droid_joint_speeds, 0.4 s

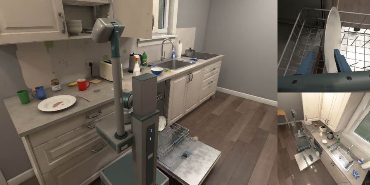R joints 66 115 1 29 30 -9 -27, 337 -663 359, 21 -67 -72, -95 -31 1, 44. Torso joints 426. Base. Camera -805 620 1508, 69 -60 -40, -66 -75 -1

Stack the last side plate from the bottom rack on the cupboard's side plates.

[-0.02, 0.02, -0.04, -0.04, 0.06, 0.02, -0.01, 0.60, 0.000, 0.000, 0.000, 0.000]
